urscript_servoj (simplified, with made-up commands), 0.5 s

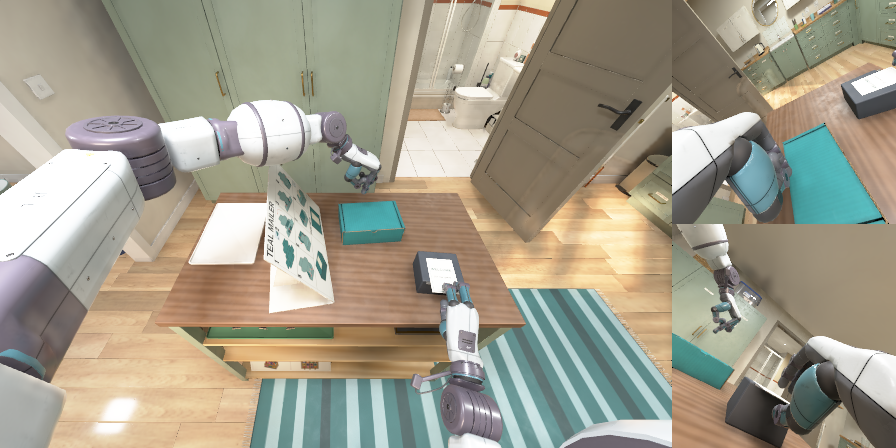R joints -31 -6 11 129 14 7 -11, 412 -299 934, 84 -20 -51, 49 -13 86, 28, tips 21 34 153, 30 82 154, 6 83 154. L joints 92 20 -98 72 108 -46 -34, 768 -93 1017, 1 0 -100, -24 97 0, 0, tips 30 -54 100, 26 -59 153, 8 -54 93. Torso joints 565. Base. Head 0 47. Camera 112 0 1545, 68 0 -73, 0 -100 0
right: servoj([-0.5487, -0.1097, 0.1872, 2.2549, 0.2412, 0.1232, -0.1966])
right: rq_move(195)
right: set_thumb([0.021, 0.034, 0.153])
right: set_index([0.030, 0.082, 0.154])
right: set_middle([0.006, 0.083, 0.154])
left: servoj([1.6050, 0.3542, -1.7095, 1.2517, 1.8841, -0.8000, -0.5952])
left: rq_move(255)
left: set_thumb([0.030, -0.054, 0.100])
left: set_index([0.026, -0.059, 0.153])
left: set_middle([0.008, -0.054, 0.093])
set_torso([0.565])
set_base([0.000, 0.000, 0.0000])
set_head([0.0008, 0.8209])

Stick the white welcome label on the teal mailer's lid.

right: servoj([-0.5645, -0.0680, 0.1621, 2.2410, 0.5620, 0.1417, -0.5057])
right: rq_move(194)
left: servoj([1.5779, 0.3445, -1.7092, 1.2267, 1.8957, -0.8018, -0.6157])
left: set_thumb([0.030, -0.055, 0.100])
left: set_middle([0.009, -0.054, 0.093])
set_torso([0.570])
set_base([0.000, 0.000, 0.0001])
